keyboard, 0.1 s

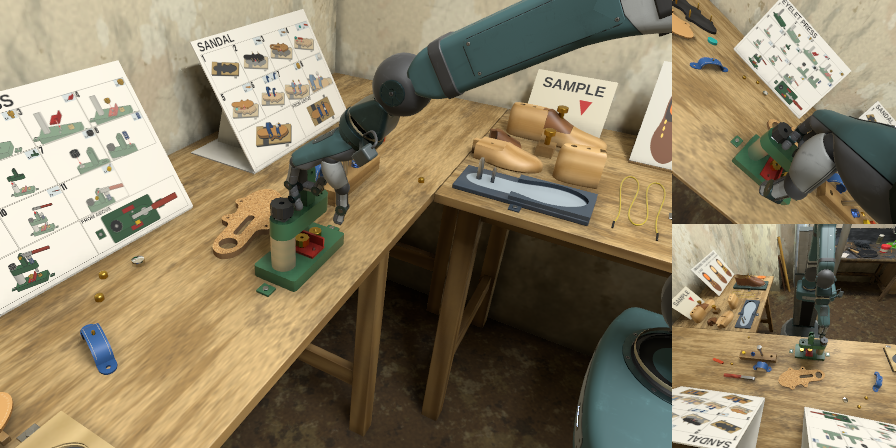R -19 415 669, 0 100 0, -88 0 47, 37, tips 15 9 124, 13 79 125, 6 43 74. Base. Camera 554, 2 55 83, 100 -3 0

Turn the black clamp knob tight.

> a5 s3 q1 x1 B 0 0 0.1
